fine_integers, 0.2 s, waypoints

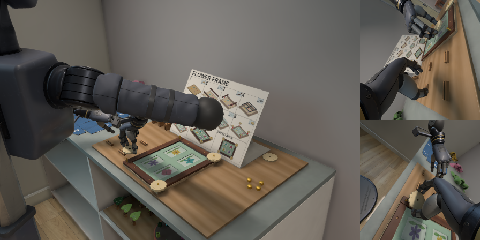R 367 -140 88, 0 1 -100, 49 87 1, 53, tips 15 12 125, 24 79 125, 6 80 125, -10 43 56, -22 42 51. L 499 2 76, 45 -36 -82, 4 92 -38, 48, tips 15 -15 124, 23 -78 125, 6 -79 125, -10 -40 66, -21 -39 60. Base. Camera -574 -769 748, 82 36 -44, 38 -93 -5
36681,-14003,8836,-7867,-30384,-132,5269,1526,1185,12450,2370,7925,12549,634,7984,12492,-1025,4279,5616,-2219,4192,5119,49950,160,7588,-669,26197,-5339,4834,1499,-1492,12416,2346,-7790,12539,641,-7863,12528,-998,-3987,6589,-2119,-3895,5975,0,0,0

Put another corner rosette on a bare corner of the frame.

35318,-13430,7424,-7749,-30475,-230,3774,1573,2390,12347,2305,6962,12446,634,7796,12403,-1036,4303,5611,-2181,4198,5118,49947,152,7590,-668,26196,-5338,4887,1562,-1418,12415,2368,-7873,12534,640,-7868,12524,-1006,-4004,6545,-2083,-3898,5975,-1,0,2
